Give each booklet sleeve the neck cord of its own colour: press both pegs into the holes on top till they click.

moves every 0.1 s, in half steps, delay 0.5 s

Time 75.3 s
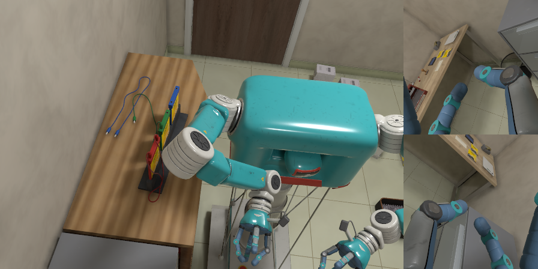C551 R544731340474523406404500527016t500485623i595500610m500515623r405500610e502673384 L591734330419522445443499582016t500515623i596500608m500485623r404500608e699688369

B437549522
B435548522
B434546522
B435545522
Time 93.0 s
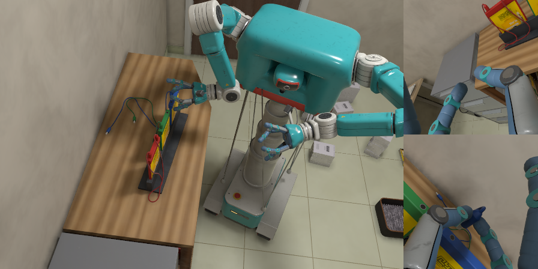C551 R489740489401513496496500600006t500494622i575500622m500513622r425500622e514667504 L563733431405521477477499597016t500515623i596500608m500485623r404500608e677688427

R494508508
R498508504
R501508501
R503508500
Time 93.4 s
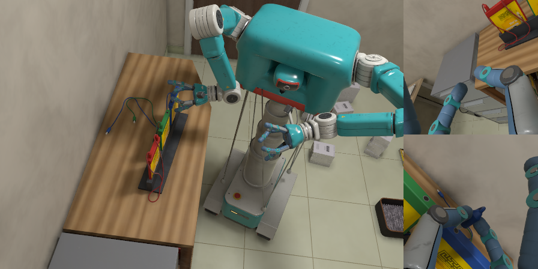C551 R489744490401513496496500600006t500494622i575500622m500513622r425500622e513671501 L563733431405521477477499597016t500515623i596500608m500485623r404500608e677688427

R501510501
R501514501500500497500
R500514503499500496500
hold
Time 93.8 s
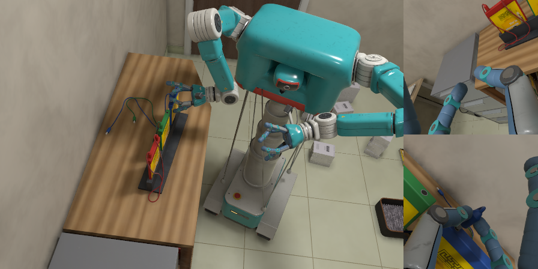C551 R488746491401513496496500600006t500494622i575500622m500513622r425500622e513673500 L563733431405521477477499597016t500515623i596500608m500485623r404500608e677688427

R499508501
R499500501501500499500
R501496501
R501496501500500500500
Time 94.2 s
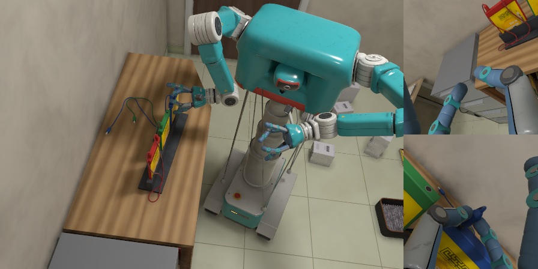C551 R488748491401513496496500600006t500494622i575500622m500513622r425500622e513674499 L563733431405521477477499597016t500515623i596500608m500485623r404500608e677688427

hold
hold
Rt500518487m500471478
Rt500507496m500489494
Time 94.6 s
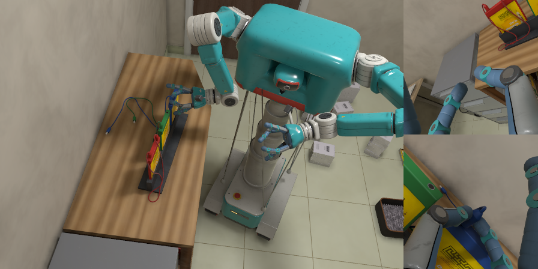C551 R488749491401514496496500600006t500494622i575500622m500513622r425500622e513674499 L563733431405521477477499597016t500515623i596500608m500485623r404500608e677688427

Rt500499500m500501500
R501496501t500499500m500502500
R498486504499500493500
R498478507499498487500t500502499i521500486m500496499r479500487
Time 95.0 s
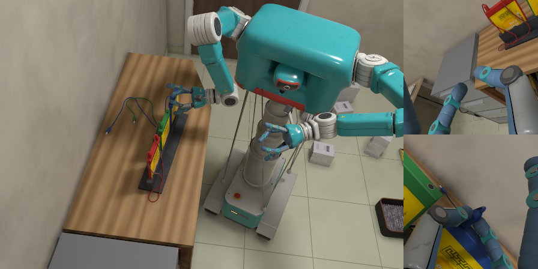C551 R488749491401514496496500600006t500494622i575500622m500513622r425500622e513674499 L563733431405521477477499597016t500515623i596500608m500485623r404500608e677688427

R498484507499498490500t500511494i517500489m500484492r483500490
Rt500518488i508500495m500474484r493500496
R501498501t500511493i496500503m500485491r505500503
Rt500507496i495500504m500490494
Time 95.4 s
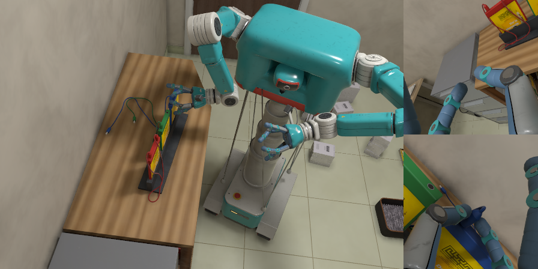C551 R488749491401515496496500600011t500491622i575500622m500516622r425500622e512673501 L563733431405521477477499597016t500515623i596500608m500485623r404500608e677688427

R500500503500500497500t500507496i494500504m500488493r506500504
Rt500509495i494500503m500485491r506500503
R499504501500500497500t500511493i494500503m500482488r506500503
R499508501500500497500t500513491i494500503m500479485r506500503
